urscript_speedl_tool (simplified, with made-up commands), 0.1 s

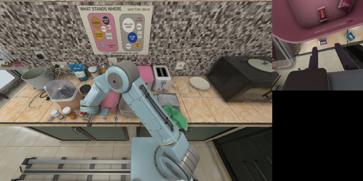R -267 636 318, 2 98 19, 100 -1 -6, 42. Base. Head 0 49. Camera 1558, 0 75 66, 100 0 0

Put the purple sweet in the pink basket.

speedl(in_tool([-0.017, -0.001, 0.079, 0.00, 0.06, 0.06]), a=5)
rq_move(105)
set_base([0.000, 0.000, 0.00])
set_head([0.00, 0.00])
